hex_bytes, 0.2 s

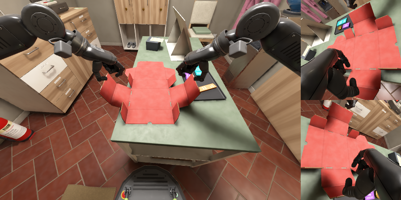R 161 273 326, 5 100 -2, -86 5 50, 18, tips 17 24 106, 17 70 108, 6 43 75, -10 40 66, -21 39 59. L -161 272 328, -4 100 -2, -87 -5 -50, 18, tips 17 -24 106, 17 -70 108, 6 -44 75, -10 -40 66, -22 -39 59. Base. Head 0 41. Camera 442, 0 78 62, 100 0 0

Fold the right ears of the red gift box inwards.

800800800800800800D148008008008008008008008008008008008008008008008008008008008008006F480094F89E80567A84B7E66CD9637E777F9478027F58BE800800800800800
